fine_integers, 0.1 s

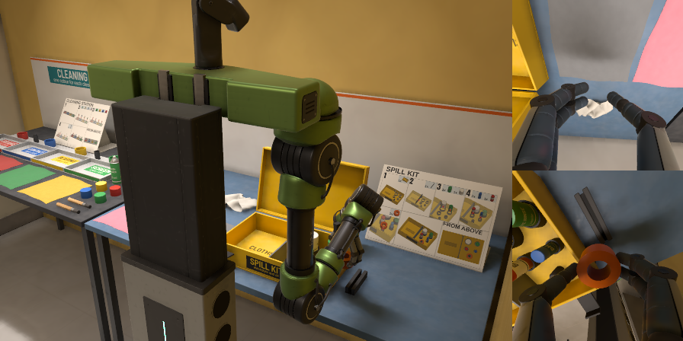R 404 -204 951, 1 -1 -100, -40 -92 0, 50, tips 0 -33 145, 12 33 146, -12 34 147. L 479 444 1042, 18 0 -98, 0 100 0, 26, tips 0 22 146, 12 -21 147, -12 -21 147. Base. Camera -759 -637 1736, 78 51 -38, 54 -84 -1
40366,-20435,95062,30685,-6429,131,4972,0,-3329,14501,1151,3345,14632,-1152,3363,14664,47936,44419,104222,-43,29634,29,2630,0,2249,14580,1152,-2099,14677,-1152,-2082,14662,0,0,0

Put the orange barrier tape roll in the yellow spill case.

39248,-14124,95118,31097,-4139,-9,3480,0,-2070,14217,1152,2250,14432,-1152,2162,14462,47953,44424,104215,-42,29633,35,2659,0,2244,14584,1151,-2109,14672,-1152,-2092,14657,-14,-8,-4
